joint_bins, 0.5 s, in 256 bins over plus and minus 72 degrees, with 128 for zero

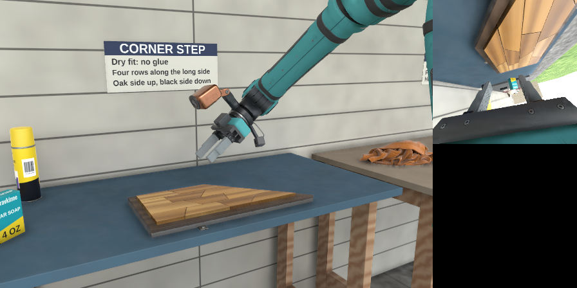R joints -18 6 115 53 74 -112, 568 349 113, -29 72 -63, -94 -33 6, 58. Camera -312 429 325, 97 -12 -20, -12 -99 -1

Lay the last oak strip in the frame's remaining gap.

134 124 124 126 134 127 134
